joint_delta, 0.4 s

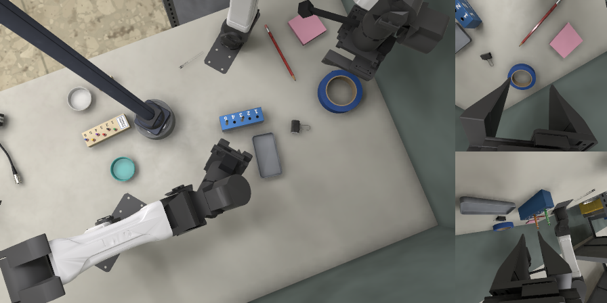R joints 51 -11 134 9 55 -22, 214 21 103, -6 84 -55, -100 -1 8, 25. L joints -6 1 91 86 90 -6, 296 329 175, 4 0 -100, -1 100 0, 75. Camera 235 -52 930, -3 8 -100, 87 50 1

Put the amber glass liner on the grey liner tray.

R509537507432450445500
